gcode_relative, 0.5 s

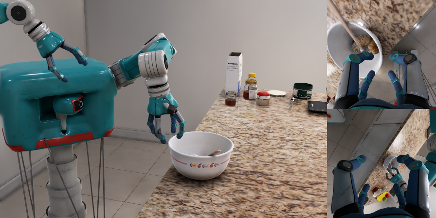R 363 -11 310, 16 59 -79, 71 49 51, 90, tips 0 -52 123, 51 0 123, 0 52 123, -52 0 123. L 593 199 142, 3 21 -98, 60 -79 -15, 49, tips 0 32 123, 32 0 123, 0 -31 123, -32 0 123. Camera 1475 -268 536, -85 43 -30, 45 89 0

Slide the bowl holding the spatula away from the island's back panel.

T1 G91 G1 X0.0 Y0.0 Z0.0 A0.0 B0.0 C0.0 S90.4
T2 G91 G1 X0.5 Y3.7 Z-14.3 A0.0 B0.0 C0.0 S38.8
T2 M100 (thumb) 0.0 -8.3 0.1
T2 M100 (index) -7.0 0.0 0.2
T2 M100 (middle) 0.0 7.6 0.1
T2 M100 (ring) 7.1 0.0 0.1
